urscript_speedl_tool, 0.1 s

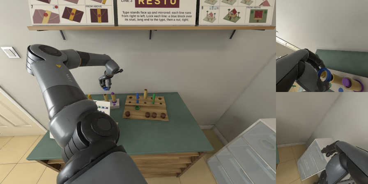R 515 205 55, 0 100 0, 79 0 61, 96, tips 17 -13 122, 29 106 123, 6 107 125, -18 107 121. L -263 433 633, -8 99 -14, 84 0 -54, 35, tips 16 -22 123, 26 -74 124, 6 -73 124, -14 -43 56. Base. Head 52 37. Camera 636, 0 60 80, 100 0 0

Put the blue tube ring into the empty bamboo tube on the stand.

speedl(in_tool([0.000, 0.000, 0.000, 0.00, 0.00, 0.00]), a=5) # right
rq_move(0) # right
set_thumb([0.000, 0.000, 0.000]) # right
set_index([0.000, 0.000, 0.000]) # right
set_middle([0.000, 0.000, 0.000]) # right
set_ring([0.000, 0.000, 0.000]) # right
speedl(in_tool([-0.001, -0.023, 0.076, 0.00, 0.00, 0.00]), a=5) # left
rq_move(203) # left
set_thumb([0.000, 0.000, 0.000]) # left
set_index([0.000, 0.000, 0.000]) # left
set_middle([0.000, 0.000, 0.000]) # left
set_ring([0.000, 0.000, 0.000]) # left
set_base([0.000, 0.000, 0.00])
set_head([0.00, 0.00])
